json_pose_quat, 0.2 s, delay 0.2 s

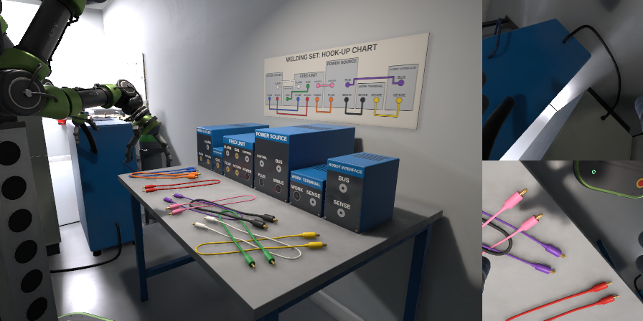R 235 -289 1010, 6 2 -100, -30 95 0, 126, tips 0 -72 146, 12 71 147, -12 71 147. L 680 439 1004, 45 14 -88, -89 8 -44, 126, tips 0 72 146, 12 -71 147, -12 -71 147. Base. Camera -622 -906 1230, 93 29 -22, 30 -95 0
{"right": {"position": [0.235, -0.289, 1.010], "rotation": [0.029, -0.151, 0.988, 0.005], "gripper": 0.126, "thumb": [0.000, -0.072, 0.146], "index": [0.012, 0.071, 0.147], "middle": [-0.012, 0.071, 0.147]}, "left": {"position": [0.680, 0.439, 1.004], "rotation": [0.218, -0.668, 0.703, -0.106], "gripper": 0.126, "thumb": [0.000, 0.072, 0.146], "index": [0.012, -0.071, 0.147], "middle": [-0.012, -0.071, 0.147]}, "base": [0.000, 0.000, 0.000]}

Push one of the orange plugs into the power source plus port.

{"right": {"position": [0.234, -0.289, 1.010], "gripper": 0.091, "thumb": [0.000, -0.054, 0.146], "index": [0.012, 0.054, 0.147], "middle": [-0.012, 0.054, 0.147]}, "left": {"position": [0.606, 0.410, 0.974], "rotation": [0.157, -0.473, 0.860, -0.111], "gripper": 0.089, "thumb": [0.000, 0.053, 0.146], "index": [0.012, -0.051, 0.147], "middle": [-0.012, -0.051, 0.147]}}
